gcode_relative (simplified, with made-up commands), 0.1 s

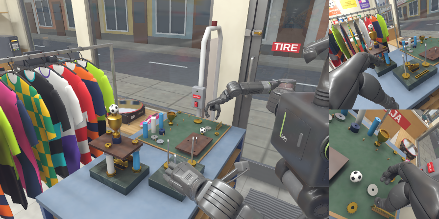R 228 -538 1013, 1 0 -100, 80 -59 0, 40, tips 15 19 125, 24 74 126, 7 74 125, -10 40 66, -21 39 60. L 474 173 1139, -10 -56 -82, -64 67 -38, 96, tips 15 12 123, 21 -106 124, 4 -106 125, -13 -107 122, -28 -104 102. Base. Camera 563 691 1606, -3 -91 -40, -100 3 0

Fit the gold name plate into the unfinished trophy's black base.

T1 G91 G1 X-15.3 Y-10.8 Z-6.2 A0.0 B0.0 C0.0 S39.5
